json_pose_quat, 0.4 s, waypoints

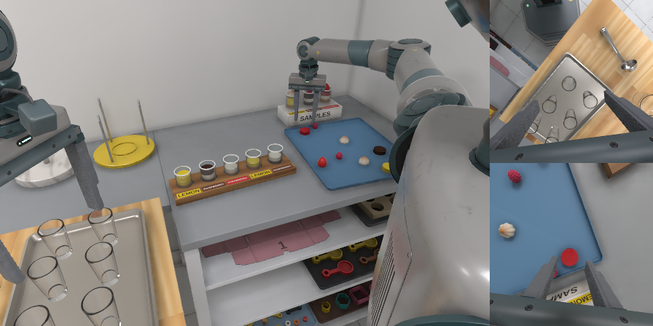R 410 -828 72, 0 0 -100, 99 10 0, 54. L 551 112 315, 0 0 -100, 0 100 0, 128. Base. Camera 182 308 637, 33 -76 -56, -93 -37 -4
{"right": {"position": [0.410, -0.828, 0.072], "rotation": [0.001, -0.671, -0.742, -0.001], "gripper": 0.054}, "left": {"position": [0.551, 0.112, 0.315], "rotation": [0.000, 0.000, -1.000, 0.000], "gripper": 0.128}, "base": [0.000, 0.000, 0.000]}

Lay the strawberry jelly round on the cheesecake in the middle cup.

{"right": {"position": [0.407, -0.830, 0.024], "rotation": [-0.002, -0.668, -0.744, 0.002]}}
